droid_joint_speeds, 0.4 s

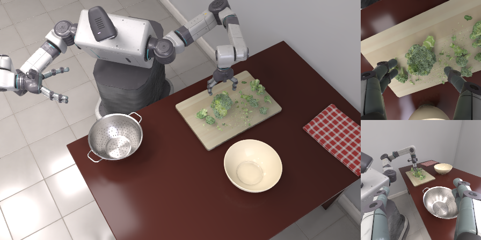R joints 102 24 -20 95 127 -90 68, 605 -38 369, -34 91 -22, 94 34 -5, 126, tips 0 -75 146, 12 74 147, -12 74 147. L joints 98 142 -55 118 -69 100 93, 297 572 138, 1 6 -100, -35 93 6, 96, tips 0 57 145, 12 -55 146, -12 -56 147. Torso joints 27. Camera 1453 614 1587, -54 -11 -83, -23 97 2

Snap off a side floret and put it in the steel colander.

[0.00, 0.00, 0.00, 0.00, 0.00, 0.00, 0.00, 0.00, 0.000, 0.000, 0.000, 0.000, 0.000, 0.000, 0.000, 0.000, 0.000, 0.01, 0.01, -0.06, 0.03, -0.03, -0.05, 0.00, 0.24, 0.000, 0.000, 0.000, 0.000, 0.000, 0.000, 0.000, 0.000, 0.000, 0.000]
